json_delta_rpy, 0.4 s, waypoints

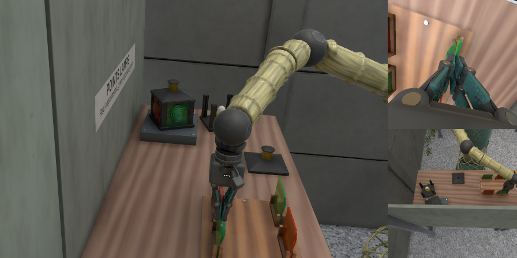R 728 363 972, 0 0 -100, 99 12 0, 4. Base. Camera 718 1209 1572, 10 -90 -41, -99 -15 8

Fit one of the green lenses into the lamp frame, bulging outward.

{"arm": {"position": {"x": 0.9, "y": -12.9, "z": 98.5}, "rotation": {"roll": 0.1, "pitch": 0.0, "yaw": -1.7}, "grip": 0.00}}
